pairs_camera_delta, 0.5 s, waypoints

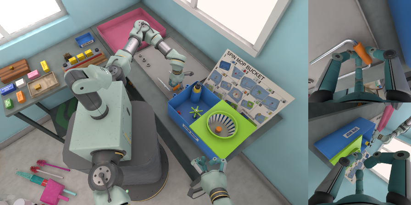R 202 230 696, -5 -46 89, 2 -89 -46, 9, tips 0 0 147, 16 9 108, -17 9 108. L 149 -109 1150, 8 51 86, 54 70 -47, 13, tips 0 24 146, 4 -8 142, -7 -7 141. Base. Camera 984, -8 -51 -86

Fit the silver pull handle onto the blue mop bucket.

R: position x=+0 y=+0 z=+0 grip=+1 index index_x=+0 index_y=+1 index_z=-1 middle middle_x=+0 middle_y=+0 middle_z=+0 | L: position x=-3 y=-25 z=-43 rotation rx=-8.9 ry=+6.0 rz=-3.5 grip=-13 thumb thumb_x=+0 thumb_y=-25 thumb_z=-12 index index_x=-14 index_y=+18 index_z=-13 middle middle_x=+13 middle_y=+14 middle_z=-10 | base forward=+0 left=+0 turn_left=+0.0
